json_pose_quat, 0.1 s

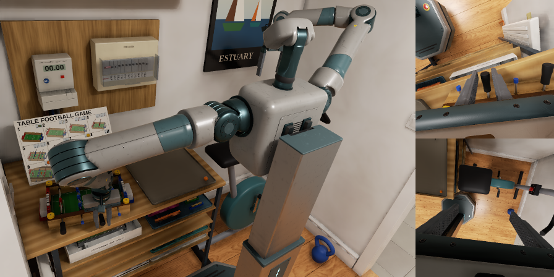R 462 -386 1377, 0 0 -100, 0 -100 0, 128. L 314 539 890, 11 -2 -99, 19 98 0, 33. Base. Camera -569 806 1903, 65 -54 -53, -57 -81 14
{"right": {"position": [0.462, -0.386, 1.377], "rotation": [0.000, -1.000, 0.000, 0.001], "gripper": 0.128}, "left": {"position": [0.314, 0.539, 0.890], "rotation": [0.055, 0.093, 0.994, -0.006], "gripper": 0.033}, "base": [0.000, 0.000, 0.000]}

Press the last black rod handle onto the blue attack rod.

{"right": {"position": [0.461, -0.386, 1.377], "rotation": [0.001, -1.000, 0.000, 0.001]}}
